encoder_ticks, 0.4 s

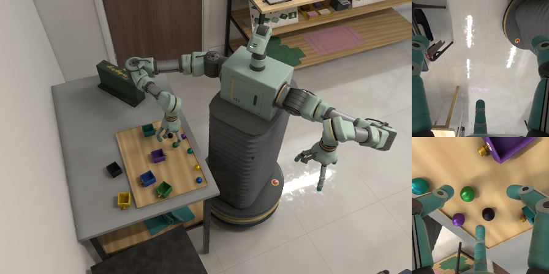R joints 86 58 -92 138 -135 111 -35, 353 -254 64, 6 -6 -100, -17 -98 5, 82, tips 0 -50 147, 43 24 147, -42 24 147. L joints 148 79 -111 117 -133 160 -118, 300 428 309, 0 0 -100, 0 -100 0, 142, tips 0 82 147, 71 -41 147, -71 -41 147. Torso joints 286. Base. Camera 1170 497 1467, -52 -34 -79, -56 83 1
3023,2705,1003,3618,507,3306,1645,82,0,-50,147,43,24,147,-42,24,147,3736,2947,784,3375,535,3866,704,142,0,82,147,71,-41,147,-71,-41,147,286,0,0,2048

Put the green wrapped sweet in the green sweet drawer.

3004,2681,986,3610,482,3280,1615,83,0,-50,147,43,25,147,-43,24,147,3736,2947,784,3375,535,3867,704,142,0,82,147,71,-41,147,-71,-41,147,286,0,0,2048
